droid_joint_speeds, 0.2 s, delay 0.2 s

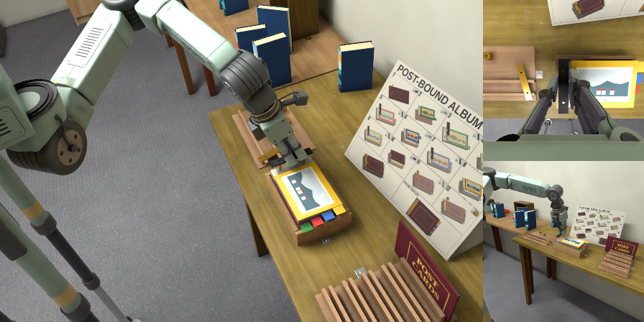R joints -38 108 90 123 93 75 -74, 664 -186 105, 31 -7 -95, -24 -97 0, 18. Torso joints 592. Camera 281 -781 817, 28 65 -71, 84 -53 -15

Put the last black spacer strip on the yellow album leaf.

[0.01, -0.01, 0.03, -0.01, 0.03, -0.01, 0.00, 1.00, 0.000]
